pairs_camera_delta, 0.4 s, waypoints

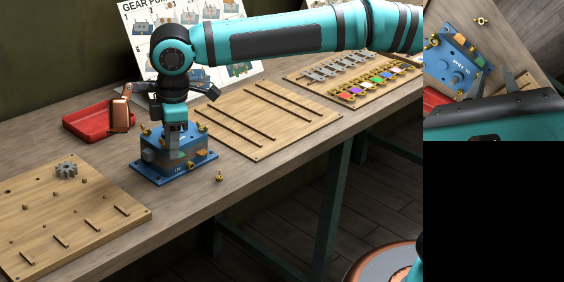R -83 14 1286, -3 85 53, 23 52 -82, 38. Camera 795, 3 -85 -53

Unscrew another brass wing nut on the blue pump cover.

position x=-6 y=-15 z=+23 rotation rx=-0.1 ry=+0.2 rz=-0.1
